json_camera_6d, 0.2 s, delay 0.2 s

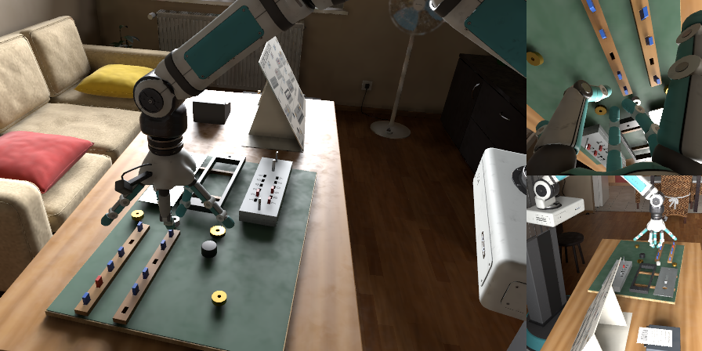R -177 78 791, -5 85 53, -3 -53 85, 26, tips 0 -21 146, 113 -37 129, 12 17 147, -12 17 147, -113 -37 129. Base. Camera 591, 5 -85 -53
{"arm": {"position": [-0.177, 0.078, 0.791], "rotation": [-0.998, -0.027, -0.051, -0.029, -0.531, 0.847], "gripper": 0.026, "thumb": [0.000, -0.021, 0.146], "index": [0.113, -0.037, 0.129], "middle": [0.012, 0.017, 0.147], "ring": [-0.012, 0.017, 0.147], "little": [-0.113, -0.037, 0.129]}, "base": [0.000, 0.000, 0.000]}

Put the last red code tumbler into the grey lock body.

{"arm": {"position": [-0.249, 0.113, 0.729], "rotation": [-0.649, 0.377, -0.661, -0.759, -0.376, 0.531], "gripper": 0.026, "thumb": [0.000, -0.020, 0.146], "index": [0.112, -0.037, 0.130], "middle": [0.012, 0.016, 0.147], "ring": [-0.012, 0.017, 0.147], "little": [-0.112, -0.036, 0.130]}, "base": [0.000, 0.000, 0.000]}
